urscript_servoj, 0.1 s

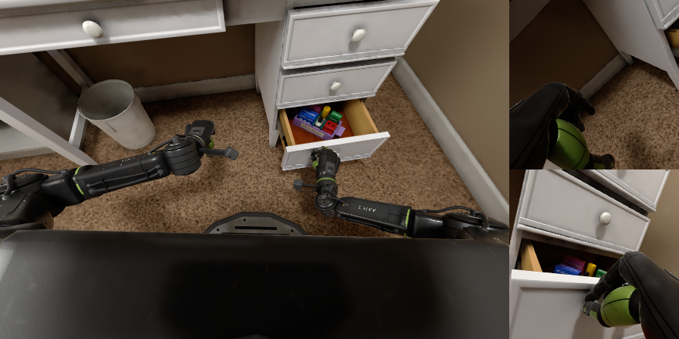R joints 23 42 -83 92 -57 -68 142, 463 -209 296, 69 13 -71, 70 -36 61, 0, tips 14 39 125, 17 50 125, 6 44 73, -9 40 65, -21 39 59. L joints 36 46 -72 124 0 -77 77, 432 144 404, 22 0 -98, -98 0 -22, 40, tips 15 -9 125, 15 -85 125, 6 -43 74, -10 -40 66, -21 -39 60. Torso joints 9. Base. Head 1 65. Camera 81 1 956, 43 1 -90, 2 -100 0
servoj([0.4040, 0.7366, -1.4499, 1.5987, -0.9869, -1.1848, 2.4707]) # right
rq_move(255) # right
set_thumb([0.014, 0.039, 0.125]) # right
set_index([0.017, 0.050, 0.125]) # right
set_middle([0.006, 0.044, 0.073]) # right
set_ring([-0.009, 0.040, 0.065]) # right
set_little([-0.021, 0.039, 0.059]) # right
servoj([0.6260, 0.7970, -1.2486, 2.1673, -0.0023, -1.3454, 1.3507]) # left
rq_move(149) # left
set_thumb([0.015, -0.009, 0.125]) # left
set_index([0.015, -0.085, 0.125]) # left
set_middle([0.006, -0.043, 0.074]) # left
set_ring([-0.010, -0.040, 0.066]) # left
set_little([-0.021, -0.039, 0.060]) # left
set_torso([0.009])
set_base([0.000, 0.000, 0.0000])
set_head([0.0229, 1.1290])

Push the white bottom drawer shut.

servoj([0.4888, 0.6509, -1.4285, 1.4649, -0.9322, -1.0984, 2.4590]) # right
set_thumb([0.016, 0.046, 0.123]) # right
set_index([0.018, 0.048, 0.124]) # right
set_middle([0.006, 0.044, 0.072]) # right
set_ring([-0.010, 0.041, 0.063]) # right
set_little([-0.021, 0.039, 0.058]) # right
servoj([0.6250, 0.7970, -1.2491, 2.1653, -0.0037, -1.3431, 1.3515]) # left
set_index([0.015, -0.084, 0.125]) # left
set_middle([0.006, -0.044, 0.074]) # left
set_little([-0.021, -0.039, 0.059]) # left
set_base([0.000, 0.000, 0.0002])
